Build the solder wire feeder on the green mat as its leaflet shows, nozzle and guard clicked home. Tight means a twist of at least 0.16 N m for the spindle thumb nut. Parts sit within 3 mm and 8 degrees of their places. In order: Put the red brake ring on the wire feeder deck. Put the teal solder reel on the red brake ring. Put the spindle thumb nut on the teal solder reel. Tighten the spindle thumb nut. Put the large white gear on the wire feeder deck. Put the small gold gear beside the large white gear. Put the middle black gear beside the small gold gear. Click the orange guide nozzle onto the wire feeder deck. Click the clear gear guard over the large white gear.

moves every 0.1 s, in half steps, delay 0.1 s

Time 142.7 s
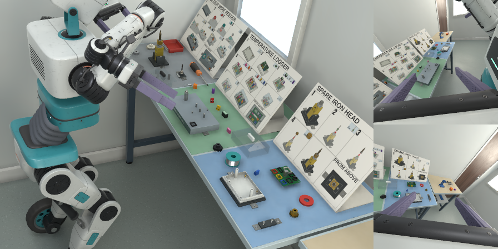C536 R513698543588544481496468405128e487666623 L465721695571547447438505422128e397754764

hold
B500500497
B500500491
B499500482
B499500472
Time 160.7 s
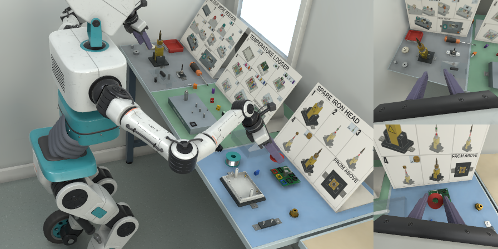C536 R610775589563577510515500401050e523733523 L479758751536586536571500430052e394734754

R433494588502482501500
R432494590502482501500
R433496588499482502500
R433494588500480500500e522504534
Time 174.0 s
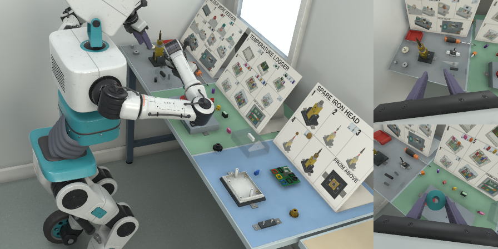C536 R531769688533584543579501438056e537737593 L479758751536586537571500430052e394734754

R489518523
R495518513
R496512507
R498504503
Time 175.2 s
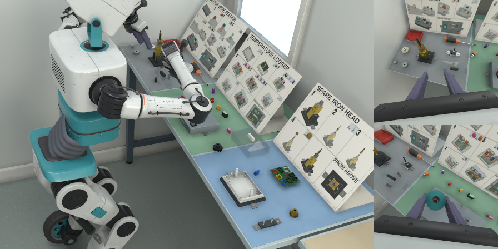C536 R529773692533584543578501438056e535738596 L479758751536586536571500430052e394734754

R501508498
R499510497
R498514499
R500518500
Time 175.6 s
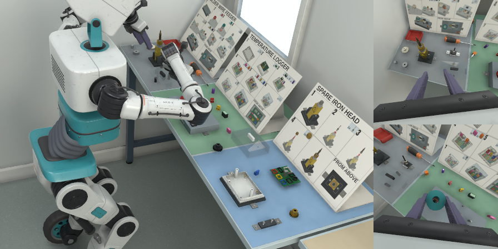C536 R529776692533584543578501438056e535740596 L479758751536586536571500430052e394734754

R500522500
R500524500
R498524499
R498524499
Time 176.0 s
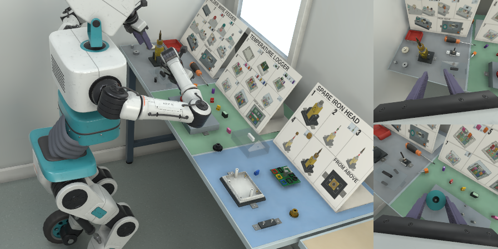C536 R530781692533584543578501438056e535743595 L479758751536586536571500430052e394734754

R498520499
R498518499
R500512500
R500508500
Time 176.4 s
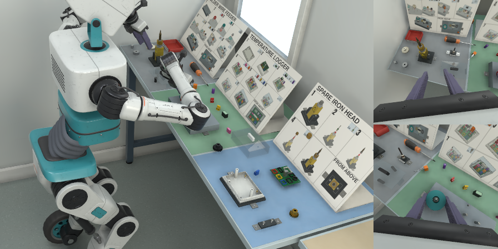C536 R529786692533584543578501438056e534745594 L479758751536586536571500430052e394734754

hold
hold
hold
R500500500500500500513
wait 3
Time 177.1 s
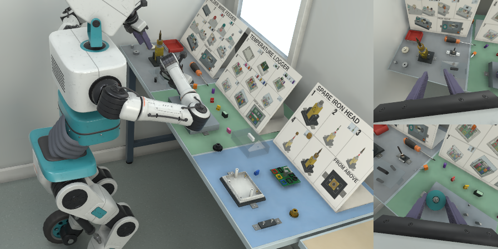C536 R530786692533584543578501438064e534745594 L479758751536586536571500430052e394734754

hold
hold
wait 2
R500486500 L496504514496496502500
R501466498 L491512532494492506500
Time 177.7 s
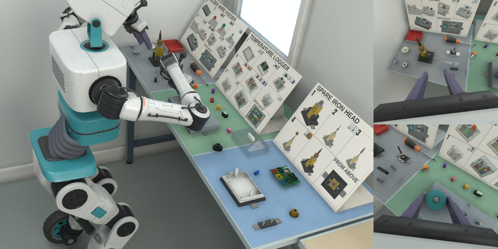C536 R530785692533584543578501438069e535745594 L479758752535587536572500431052e393734754

R504444493 L483520553490488510500
R512434484500502500470 L478526570485482514500
R533446459500508500500 L473530582480480514500
R552468435500514500500 L472532588479478516500
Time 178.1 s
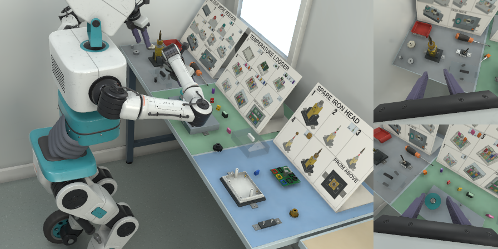C536 R533773687535584543577501436063e537739592 L474764767522593529580499440052e392733753

R559484426500516500500 L472532592479478516500
R563492423498516499500 L475532592478478515500
R562494421498514499500 L473532586473474514500e544498507
R562494421500514500500 L475532575470470515500e555486509
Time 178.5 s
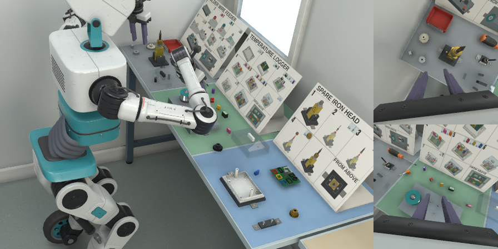C536 R546770670540583538569501428039e540738576 L468771787507599512590499455052e399735754

R564494422500516500500 L480530567477476512500e550486506
R563494423498516499500 L485534558486486508500
R561492422498516499500 L488544549
R561492422500514500500 L493550540502498501500
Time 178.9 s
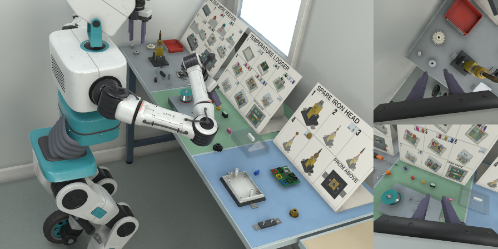C536 R560768653544583533560500420039e539737560 L464779799500600499594500467052e408733755

R558494425500514500500 L497546526
R553494433500514500500 L500536512
R541496450498510499500 L500522504
R526496467498506499500 L499508502
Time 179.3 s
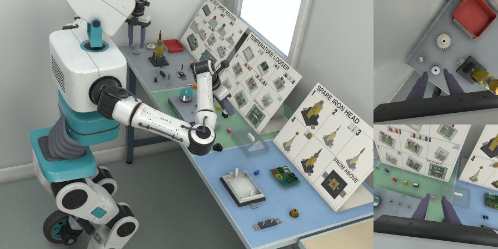C536 R572767638547583529552500415039e536736548 L463787803500600500595500467052e408735755

R512498484 L500502500
hold
hold
L501510498
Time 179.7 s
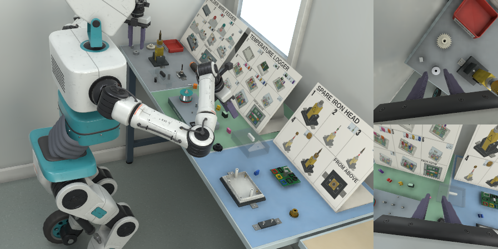C536 R573767636547583529552500414039e536735546 L463787803500600500595500467052e408736755

L501522498500500500496
L500530500
L500530500500500500492
L501528498
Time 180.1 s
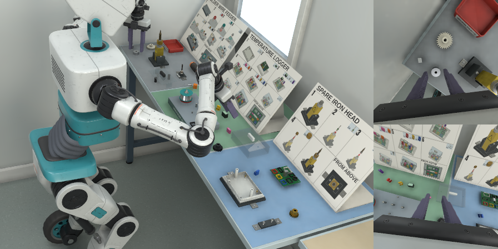C536 R573767636548583528551500414039e536735546 L463793803500600500595500467052e407737754

L501524498
L502514501
hold
hold
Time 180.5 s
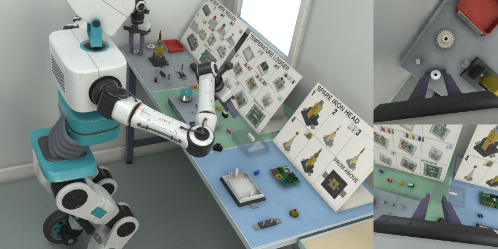C536 R573767636548583528551500414039e536735546 L464797803500600500595500467044e407738754

L500498500500500500460
L500500500500500500460
L500500500500500500490
L500500500500500500490
L500500500500500500490
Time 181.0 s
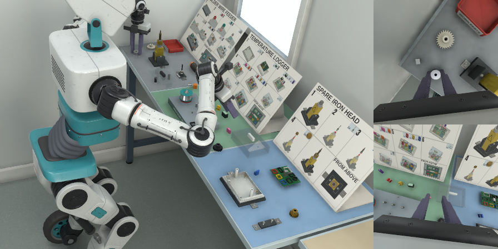C536 R573767636548583528551500414039e536735546 L464797803500600500595500467030e407738754

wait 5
L500482500
L499462497
L497440489
L499426474500498500500
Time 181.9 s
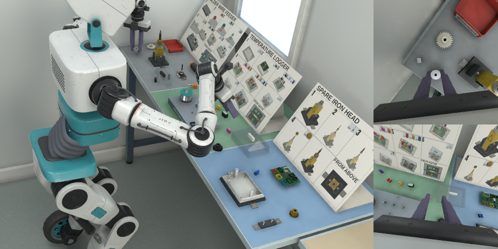C536 R573767636548583528551500414039e536735546 L464789802500600500595500467030e407736755

L498434448500492500500
L500452421498484499500
L510474407497484501500
L527488402497488501500e488492500
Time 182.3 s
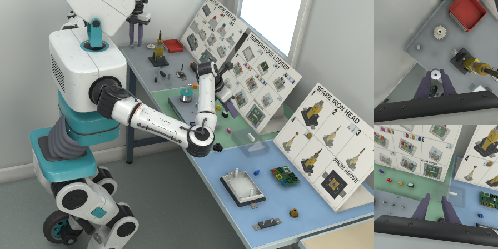C536 R573767636548583528551500414039e536735546 L464778786500600501597500476030e400734755

L540494403497488501500e508490502
L548492405497486501500e520496502
L553492408497482498500e535492504
L557492410498476499500e542490504
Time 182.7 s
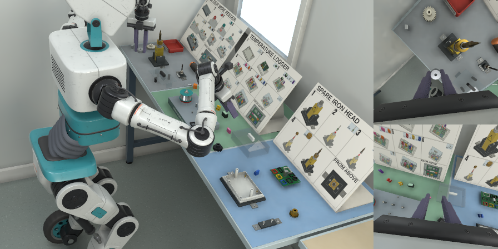C536 R573767636548583528551500414039e536735546 L474776766500600501599500487030e404732755

L557492413498476499500e545484503
L557492413498478499500e553484501
L559492414498478499500e564482498
L559494414497480501500e568474495
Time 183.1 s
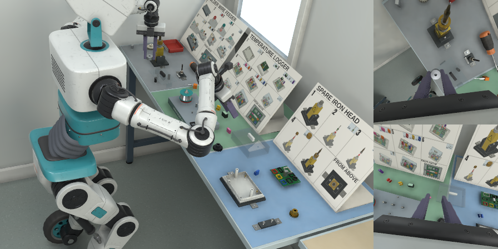C536 R573767636548583528551500414039e536735546 L487774746500600501600500505030e416729755

L561492415498480499500e568476491
L562490418498480499500e570470487
Re500494496 L562492418500482500500
L562492418500482500500e576480477
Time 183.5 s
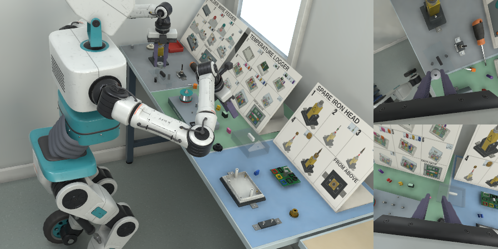C536 R573767636547583528551500414039e536735546 L500772728499600500598501520030e432723752

Re500492496 L561490415499482497500e575474470
L560492417499482497500e574478464
L562492418498482499500
L561490420498482499500
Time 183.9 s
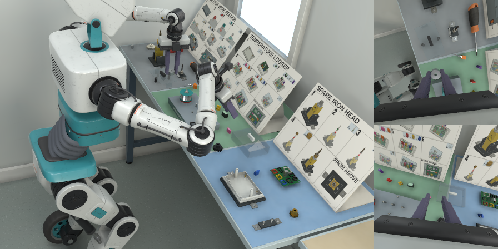C536 R573767636548583528551500414039e536734546 L514770709499600500594501533030e449718744

L554494427501480498500
L545496438501478498500
L538502450498486499500
L530508460
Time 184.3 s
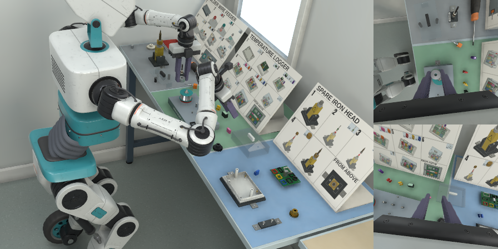C536 R573767636548583528551500414039e536734546 L524770695499600500589501546030e462717734

L522516471
L514520480501500498500
L509518489
L506512494
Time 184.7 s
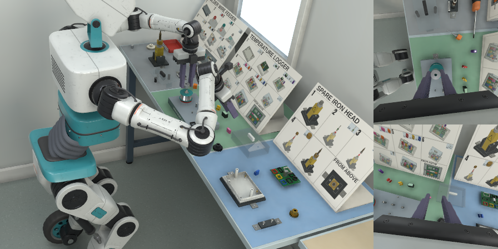C536 R573767636548583528551500414039e536734546 L528773690500600500589500546030e465718730

L501508498
hold
L500500500
hold
